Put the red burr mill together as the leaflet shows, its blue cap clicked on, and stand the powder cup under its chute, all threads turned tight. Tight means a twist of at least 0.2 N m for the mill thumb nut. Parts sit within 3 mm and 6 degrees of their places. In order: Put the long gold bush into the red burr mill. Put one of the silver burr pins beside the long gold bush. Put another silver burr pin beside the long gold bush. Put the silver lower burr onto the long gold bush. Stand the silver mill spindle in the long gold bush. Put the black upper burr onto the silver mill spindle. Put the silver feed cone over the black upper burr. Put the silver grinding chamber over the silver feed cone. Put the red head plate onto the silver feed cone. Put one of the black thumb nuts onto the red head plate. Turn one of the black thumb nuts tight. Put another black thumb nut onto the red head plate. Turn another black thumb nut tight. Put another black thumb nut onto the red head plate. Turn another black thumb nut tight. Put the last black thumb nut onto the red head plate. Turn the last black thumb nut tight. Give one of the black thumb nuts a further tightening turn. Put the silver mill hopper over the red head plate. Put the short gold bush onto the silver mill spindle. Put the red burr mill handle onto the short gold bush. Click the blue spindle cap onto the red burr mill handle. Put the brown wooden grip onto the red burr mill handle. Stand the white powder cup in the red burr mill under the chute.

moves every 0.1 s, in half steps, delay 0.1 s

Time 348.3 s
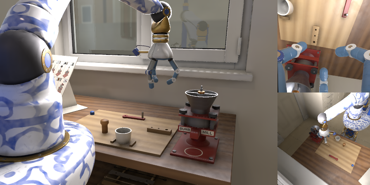C513 R519541464501600501561499580054t500457645i527515633m473515633e454453422

R457534540500462500500t500513488i497498499m503498499
R459534539500462500500t500511492e485518515
R457536540500462502500t500505500i497498499m503498499
R455538540500462502500t500500503i492496497m508496497
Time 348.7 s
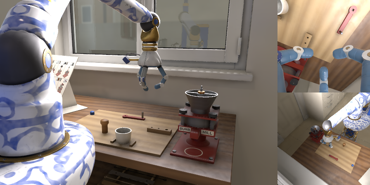C513 R509549473501600500535500594040t500471634i524513632m476514632e451457425

R459538537502462500500t500496501i500500501m500500501
R459538537502462500500t500501496i502501501m498501501
R459538539500464500500
R459538539500466500500t500504498
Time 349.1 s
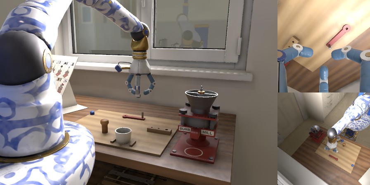C513 R500557482501600500507500600039t500470633i523513633m477513632e449461428

R459540537502468500500
R461538535502474500500t500502500
R463540535502480500500e485530519
R466536531500488500500
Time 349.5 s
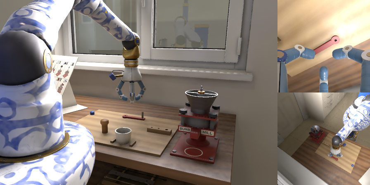C513 R492566490501600501487499599038t500473633i524513633m476514632e447467432

R472530524500492500500
R479524518
R487518511
R492510507
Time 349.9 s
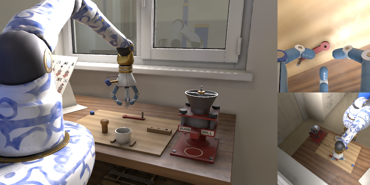C513 R487572494501600500484500599038t500473633i524513633m476514632e445471435

R498502502
hold
hold
R500512500
R500524498
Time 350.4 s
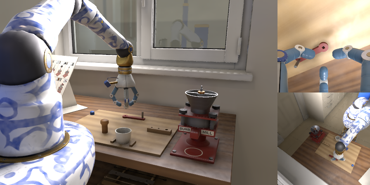C513 R487572494501600501484499599038t500473633i524513633m476514632e445472435

R500534498
R500540498
R500536500
R500532500
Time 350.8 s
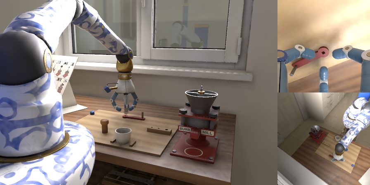C513 R487580494501600501484500599038t500473633i524513633m476514632e446476437

R500522500
R500516500
R500508500
hold
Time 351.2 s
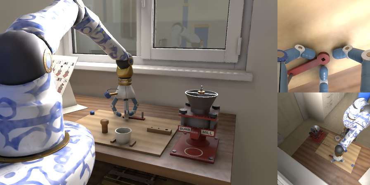C513 R487584494501600501484499599038t500473633i524513632m476513632e447478438

Rt500503500i498499500m502499500
Rt500508500i493496500m507496500
Rt500511500i490494500m510494500
Rt500510500i490494500m510494500
Rt500501500i499500500m501499500
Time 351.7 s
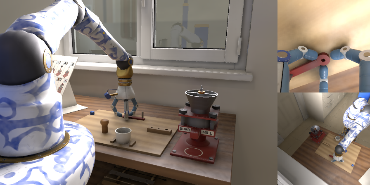C513 R487584494501600501484499599022t500482633i517509633m483510633e447478438

Rt500499497i496498496m504498496
Rt500503495i492496493m508495493
Rt500506495i489494492m511494492
Ri490495494m510495494
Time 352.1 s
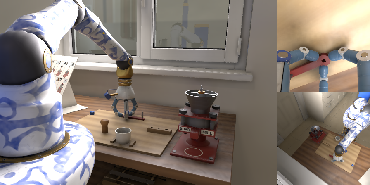C513 R487584494501600501484499599021t500481631i516509631m484509631e447478438

Rt500505497i491496495
hold
hold
R502478498
R506456494
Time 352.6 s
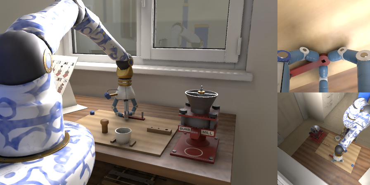C513 R487583494501600501484499599021t500481631i516508631m484509631e447477437

R517434483e497460482
R530420474500502500500e500450476
R543418462
R552422452
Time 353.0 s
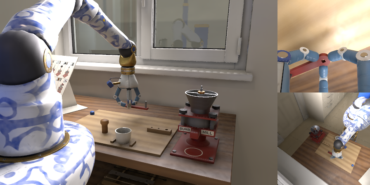C513 R493567489501600502485499599021t500481631i516508631m484509631e447466432

R558430445
R562436443498502500500
R566440441
R567444438498502498500e522468472
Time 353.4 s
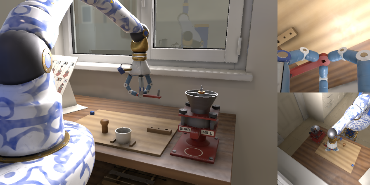C513 R508551475501600501486499599021t500481631i516508631m484509631e453456424

R569448436e522472472
R569450434e526476472
R571454434498502498500
R571458434
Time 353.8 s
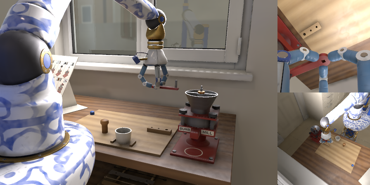C513 R521542462502600501487499599021t500481631i516508631m484509631e458450418

R573460434
R573464434
R573468432498502500500
R575474432
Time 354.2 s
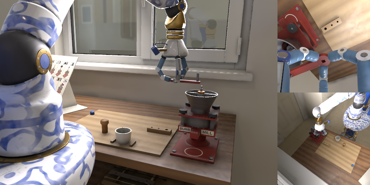C513 R537534447502600500488500599021t500481631i516508631m484509631e467447412

R575480434500502498500e539504487
R569490436e537506491
R550504452
R532518469t500505498i492495495m509495494
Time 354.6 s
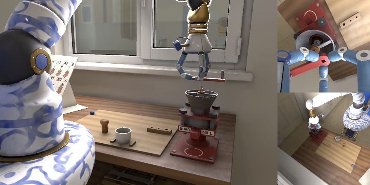C513 R551532434502600500489500599021t500481631i516508631m484509631e475448410

R515514487
hold
hold
hold
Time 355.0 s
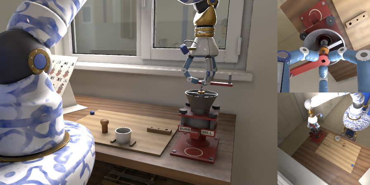C513 R553534433503600500489500599021t500481631i516508631m484508631e477449410

R498502500500498500500
R498506500500496498500
R498508500500494498500
R498508500
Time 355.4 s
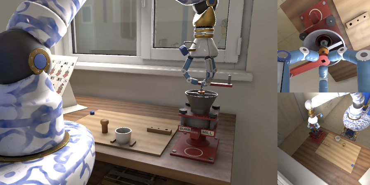C513 R553535433503600500486501599021t500481631i516508631m484508631e476449410

R500508500
R500510500
R500510500
R500510500
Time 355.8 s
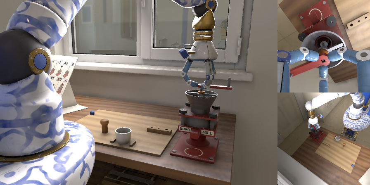C513 R553537433504600500485501599021t500481631i516508631m484508631e477450410

R500510500
R500508500
R500508500
R500510500
